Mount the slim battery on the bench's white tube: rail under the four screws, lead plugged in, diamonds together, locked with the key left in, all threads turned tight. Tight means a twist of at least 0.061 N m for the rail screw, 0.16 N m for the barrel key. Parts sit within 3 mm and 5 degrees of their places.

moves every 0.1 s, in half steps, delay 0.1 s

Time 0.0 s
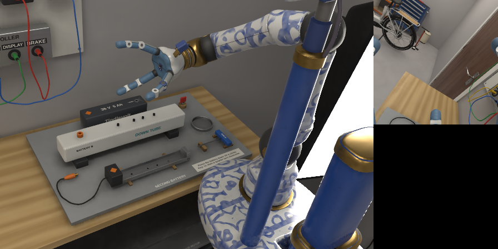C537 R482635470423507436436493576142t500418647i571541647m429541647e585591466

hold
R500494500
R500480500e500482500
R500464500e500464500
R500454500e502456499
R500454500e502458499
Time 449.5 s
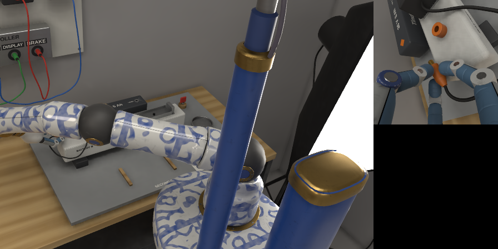C537 R425713505549560562464580452011t500489646i514505646m486506647e468651443

R500494500i490498496m510496495
R500488500
R500484500t500504498i490497495
R500486500
R500490500
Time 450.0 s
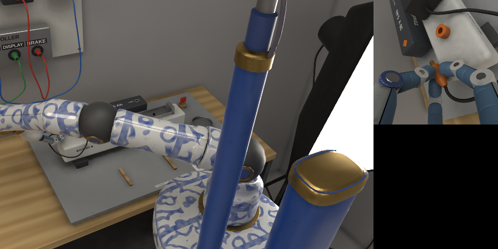C537 R425711505549561562464580451009t500491645i513505646m487506646e468649442

hold
Rm510496495
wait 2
R503498494502494499500t500505498i488496494m513495494
R509498484505488497500t500505497i487495493m513495493
R517498468508478498500
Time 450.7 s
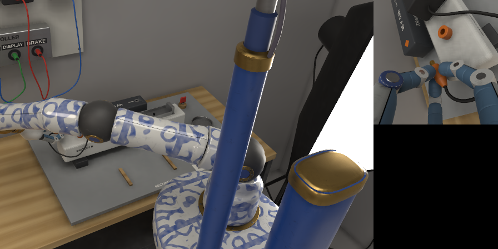C537 R425710504548560565466580451009t500491645i513505646m487506646e468645438

R521500459510470497500t500505497
R525498454509468495500
R525500459509470495500
R520506471507476496500i487496493
R513510482504484498500
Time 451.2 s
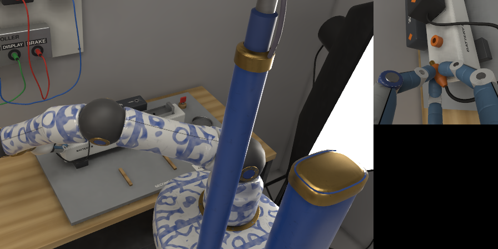C537 R430710495532553579481585451009t500491645i513505646m488506646e474632421

R506512494502494499500
R502512499
R501510502t500505498
R501506502
hold
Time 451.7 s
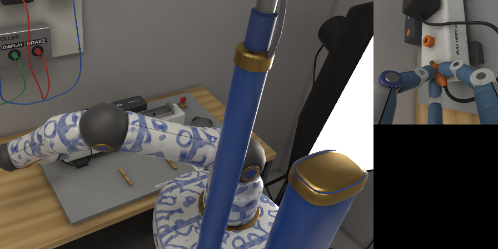C537 R432713493527551582485586452009t500491645i513505646m487506646e475632417

Rt500504498i490497495m510497495
Rt500501499i496499498m503499498
Rt500499500i501500500m499500500
Rt500499500i501501500m499501500
Rt500498500i501501500m499501500
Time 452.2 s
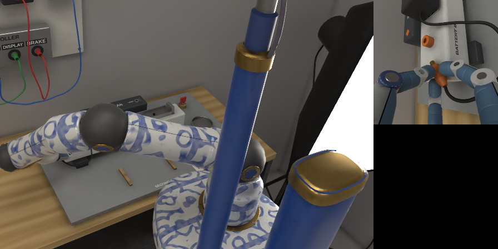C537 R432713493527551582485586452011t500490645i515505646m486506646e475632417

Rt500497500i501501500m498502500
Ri502501500
Rm498502500
R500500500502500499500i500500499
R499504498513502495500i498499500m498502501
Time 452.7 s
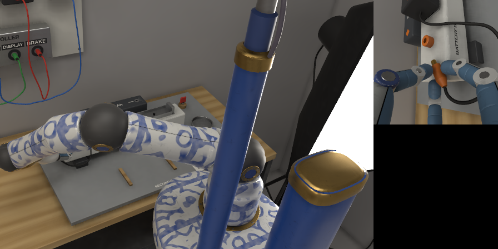C537 R432713493527551582485586452016t500487645i517507646m485507646e475632417

R498508496525506491500i498499500
R497510495530508488500m499503501
R497510495532508487500
R498510496533508489500
R498510496529506491500m498505502
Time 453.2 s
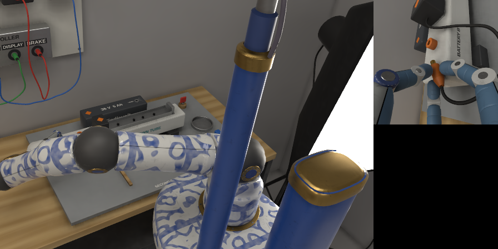C537 R431714492535527590491596475015t500487645i515506646m484506645e470652414

R499508498517504493500m498506502
Rm499505502
R501502502502500499500m501499500
Rt500500501i498502500m502499499
R501500502t500503499i494500498m506496497
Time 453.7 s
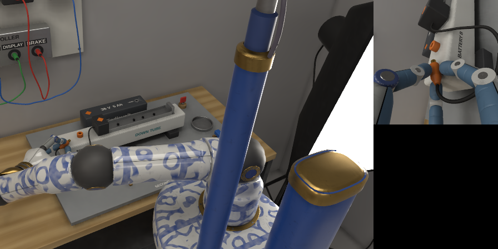C537 R431715491538515591495599486018t500485646i515506646m483510647e470658415

Rt500505497i493499497m508496496
Rt500505497i492498497
Rm507496497
hold
Rm505497498
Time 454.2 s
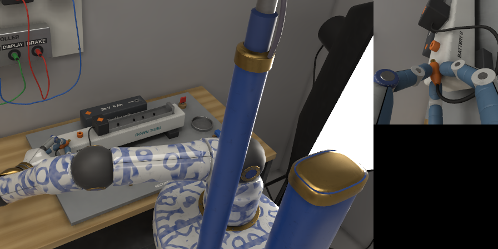C537 R431715491538515591495599486014t500486646i514506646m486508645e470658415

hold
hold
hold
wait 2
R502500504
R502496504
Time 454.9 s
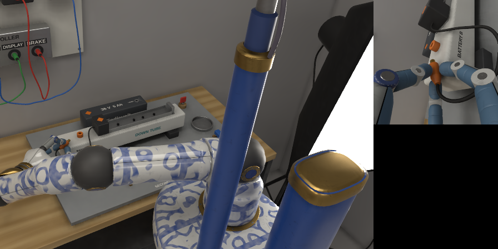C537 R431715491538515591495599485014t500486645i514506646m486508645e470658415

R502492504
R502488504
R502486504t500503499
R502490504m505497498
Rt500504499m506497498
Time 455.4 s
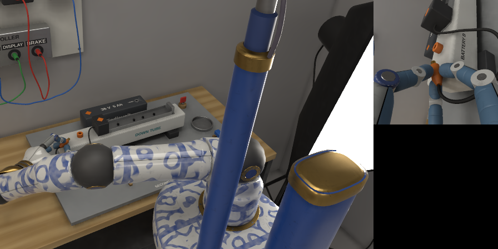C537 R431713492538515591495599485012t500488645i512507645m486507645e470656414

Rt500505498i493496497m507497497
Rt500506497i492496496m508496496
Rt500506497i491495495m509496496
R500498500t500507496i490495494m510495495
R500494500i489494494m510494495
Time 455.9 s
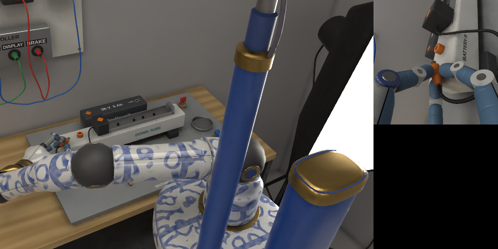C537 R431713492538515591495599486010t500489645i512506645m487507645e470656414

R501490502495498503500t500508496i488494493m511494494
R504486503489498504500t500509495i487493492m512493493
R507486505478496505500t500510495i486492492m513493493
R508486510467494507500m514493492
R509486511464492509500t500511494i485491491m515492491e518412513
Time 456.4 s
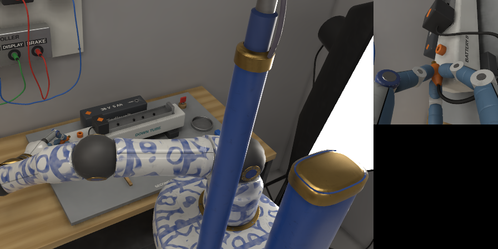C537 R432710492535528589492596473010t500489645i512506645m487507645e472642415

R509486513460492511500t500512494i483491490m516491491e524410519
R509486513459492509500t500513493i482491489m517491490
R509486513459490509500
R509488513457492510500
R510488515457492510500
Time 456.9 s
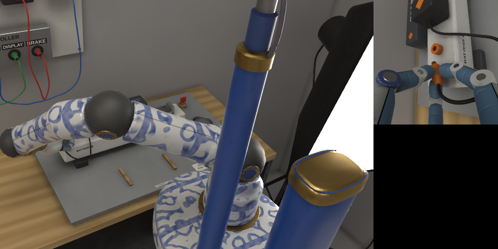C537 R434708495524562575488578439009t500490645i512506645m488507645e480619424

R510488518459492509500
R510486515460492511500
R510486515460492511500
R510488515459492509500
R509490516457492510500
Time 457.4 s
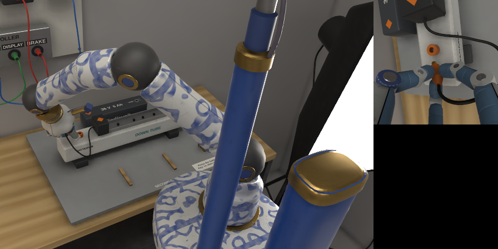C537 R436705499512587547488548413009t500490645i512506645m488507645e490604442

R509490516457492510500
R511488517457492510500
R510490518459492509500
R509492516459492509500
R509492516457492510500
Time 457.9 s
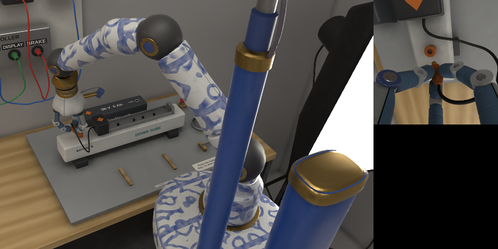C537 R438703502502599511493511401009t500490645i512506645m488507645e500600462

R509492516460492511500
R510494515462492510500
R508494510472494507500
R504496507482496505500
R501498502490498503500
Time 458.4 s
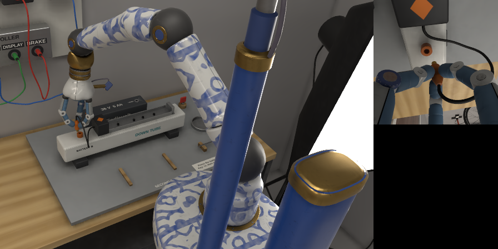C537 R440700504494598479500479402009t500490645i512506645m488507645e504604476

hold
hold
hold
hold
R502504504501500497500
R504508507
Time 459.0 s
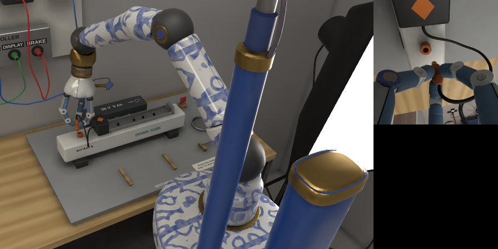C537 R440701505494597477501477403009t500490645i512506645m488507645e504605477

R504512511503500496500
R503512514504500495500
R501512511503498496500
R501512506
R502510504502500499500
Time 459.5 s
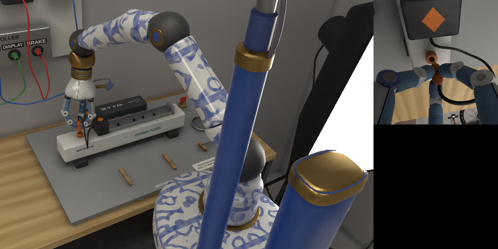C537 R441704507497598478501478402009t500490645i512506645m488507645e502607478

R501506502
hold
hold
hold
R500502500498500501500
R500504500496500502500
